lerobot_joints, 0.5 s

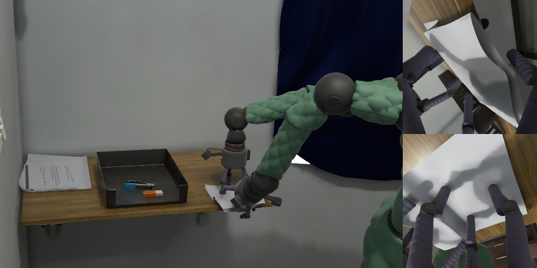R joints -23 47 55 16 -19 71 166, 618 80 861, 0 0 -100, 70 -71 0, 61. L joints 14 11 52 89 -79 -28 114, 575 122 858, 58 -56 -59, -47 36 -81, 102. Torso joints 181. Camera -119 1610 1591, 47 -83 -30, -86 -50 4
{"right_j1.pos": -23.1, "right_j2.pos": 46.8, "right_j3.pos": 54.6, "right_j4.pos": 16.4, "right_j5.pos": -19.4, "right_j6.pos": 71.1, "right_j7.pos": 166.4, "right_grip.pos": 60, "left_j1.pos": 14.2, "left_j2.pos": 11.5, "left_j3.pos": 52.0, "left_j4.pos": 89.3, "left_j5.pos": -78.6, "left_j6.pos": -27.9, "left_j7.pos": 113.9, "left_grip.pos": 100, "t1.pos": 181.2}

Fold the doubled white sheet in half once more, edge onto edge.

{"right_j1.pos": -22.9, "right_j2.pos": 47.0, "right_j3.pos": 54.9, "right_j4.pos": 16.5, "right_j5.pos": -19.5, "right_j6.pos": 70.6, "right_j7.pos": 166.3, "right_grip.pos": 60, "left_j1.pos": 16.7, "left_j2.pos": 13.7, "left_j3.pos": 50.3, "left_j4.pos": 89.4, "left_j5.pos": -83.5, "left_j6.pos": -30.6, "left_j7.pos": 114.1, "left_grip.pos": 100, "t1.pos": 181.0}
